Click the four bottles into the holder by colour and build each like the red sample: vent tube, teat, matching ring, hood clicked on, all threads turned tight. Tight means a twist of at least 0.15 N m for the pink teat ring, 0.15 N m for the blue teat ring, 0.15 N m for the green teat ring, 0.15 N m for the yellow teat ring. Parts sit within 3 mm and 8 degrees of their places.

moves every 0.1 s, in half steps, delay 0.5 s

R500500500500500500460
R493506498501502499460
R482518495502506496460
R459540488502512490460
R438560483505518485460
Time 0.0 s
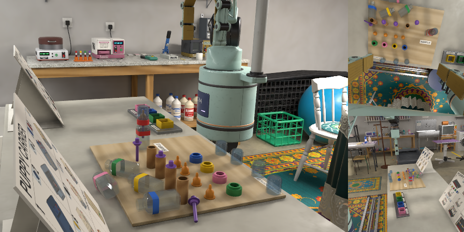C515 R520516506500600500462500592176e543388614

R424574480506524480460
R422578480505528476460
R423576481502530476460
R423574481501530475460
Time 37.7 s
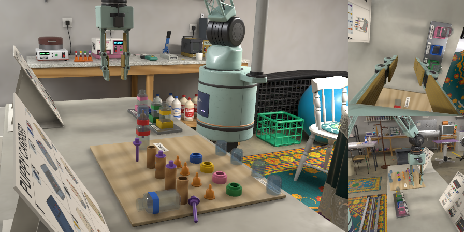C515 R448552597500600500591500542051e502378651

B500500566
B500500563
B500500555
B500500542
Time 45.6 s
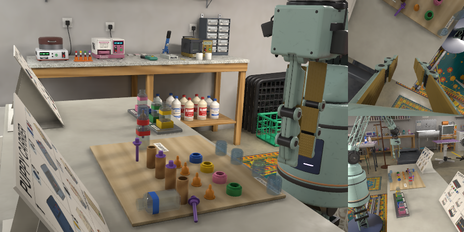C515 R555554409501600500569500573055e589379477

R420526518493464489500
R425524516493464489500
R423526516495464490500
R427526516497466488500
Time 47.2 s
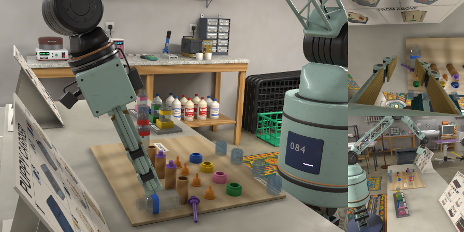C515 R486576423540591511472500596056e524424471

hold
hold
hold
R514500505
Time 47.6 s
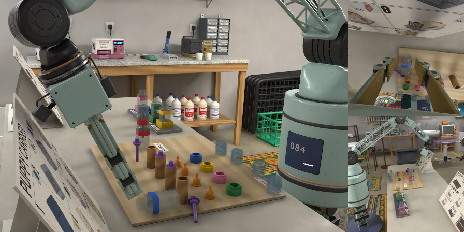C515 R479578425541590515465500594056e519431470

R529502512
R543508519500498500500
R546520522
R541538519
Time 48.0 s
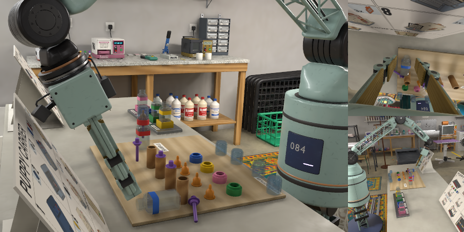C515 R479579425540590516465499594056e519431470

R529548512
R519546508
R515534507
R508518505
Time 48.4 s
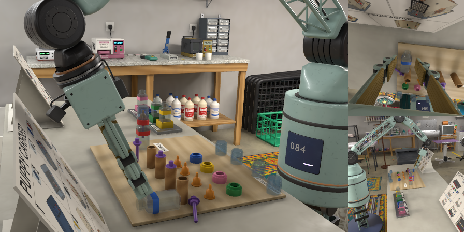C515 R488582429540590516464499593056e522426471

R504508502
hold
R500500500
R500500500500500500460
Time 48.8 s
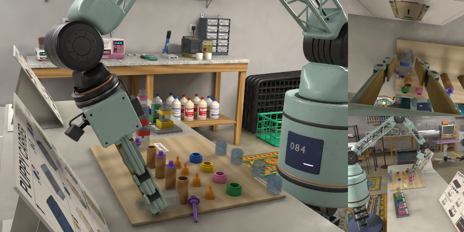C515 R492590431540590516464499593056e522429469

R500500500500500500460
R500500500500500500460
R500500500500500500460
R500500500500500500461
hold
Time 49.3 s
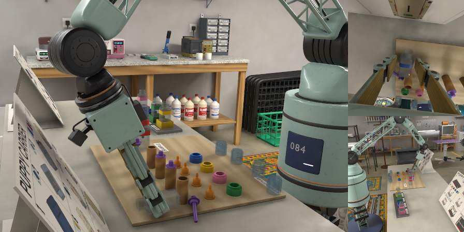C515 R492591431540590516464499593056e522429469

hold
hold
R500484500
R498464502
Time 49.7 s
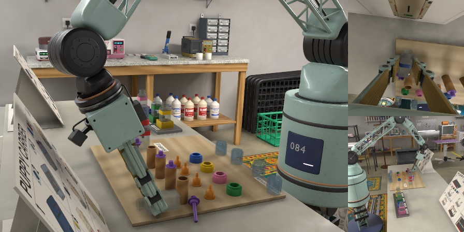C515 R492591431540590516464499593037e522429469

R491446515500506504500
R480442531498514506500
R468444552495522510500
R459456569495530514500
R456466577497534516500
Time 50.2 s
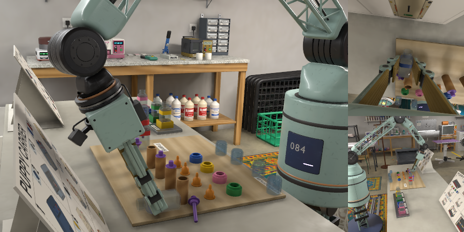C515 R492589431540590516464499593037e523427470

R458472579499534516500
R462474575503532518500
R466476574505532518500
R470478572505534518500
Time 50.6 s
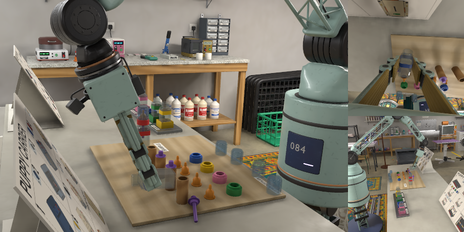C515 R487577439535593509476500597037e525413483

R470482572505534518500
R473482570507532519500
R473482570509532519500
R475484570509534517500
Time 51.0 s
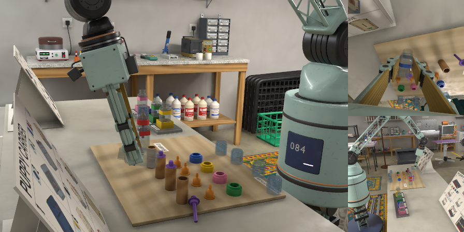C515 R478571456525597499502501600037e527402499

R477484568509534517500
R479486567511534517500
R481486569513534517500
R483488567515534515500
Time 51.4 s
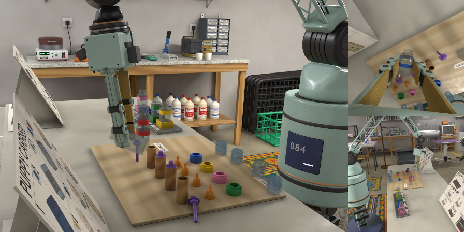C515 R472568471511599496527500596037e532393510

R483488567515534513500
R485490567517534513500
R485490567517534513500
R487490567517534513500
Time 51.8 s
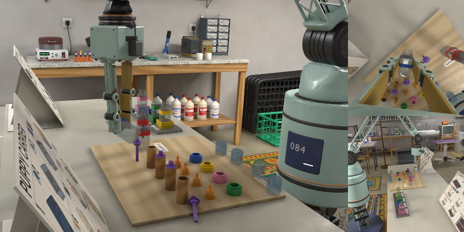C515 R467564488498600500554501584037e537387517

R487490567519534512500
R487490567519534512500
R489492567519534510500
R491492569521534508500
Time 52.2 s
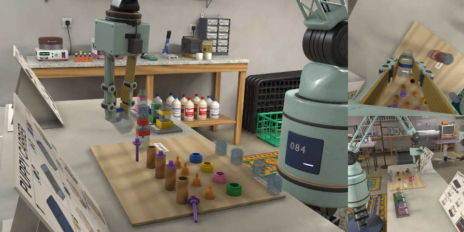C515 R464562501491599509571500570037e539385520

R491494567521534508500
R493492566521534508500
R495492568522534506500
R497494568522534504500
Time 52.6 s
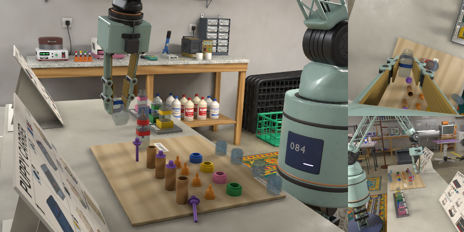C515 R461560516487597523587500550037e539384522

R497498570522534502500
R499498570522534502500
R501498570522534500500
R503496570524534500500
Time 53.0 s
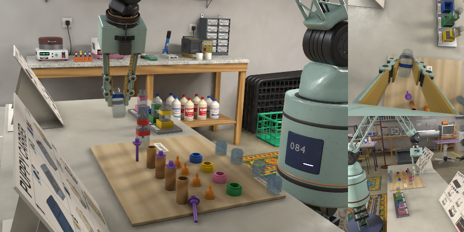C515 R460558531490592537597500526037e535387523

R503498570522534498500
R505500571522534496500
R504502575522534496500
R506502573523534494500
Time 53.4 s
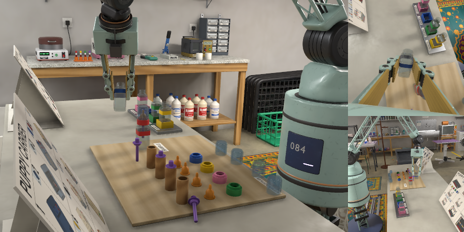C515 R460557548502586552600499497037e528392525

R508502573521534494500
R510504573519534491500
R512506575519534491500
R514508577519532489500
